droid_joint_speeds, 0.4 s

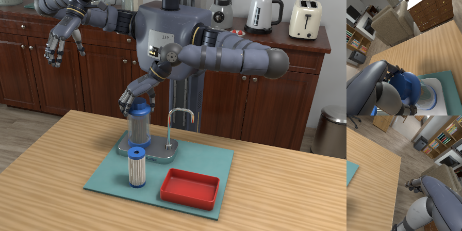R joints 109 36 -76 109 -103 98 -109, 509 -101 310, 0 0 -100, 100 0 0, 96, tips 15 -12 123, 21 106 124, 4 106 125, -13 107 122, -28 104 102. L joints 104 61 -95 123 90 -56 16, 460 149 173, 0 0 -100, -65 76 0, 73, tips 14 -6 125, 21 -97 127, 4 -92 125, -13 -92 122, -28 -92 108. Torso joints 640. Camera 1268 780 760, -73 -45 -51, -54 84 3

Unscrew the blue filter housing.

[0.00, 0.00, 0.00, 0.00, 0.00, 0.00, 0.00, 0.00, 0.000, 0.000, 0.000, 0.000, 0.000, 0.000, 0.000, 0.000, 0.000, 0.000, 0.000, 0.000, 0.000, 0.000, 0.000, 0.16, -0.36, -0.10, 0.30, -0.88, -0.88, 2.39, 0.42, 0.000, -0.002, -0.002, -0.001, -0.003, -0.001, 0.000, 0.000, 0.000, 0.000, 0.000, 0.000, 0.000, 0.000, 0.000, 0.000]
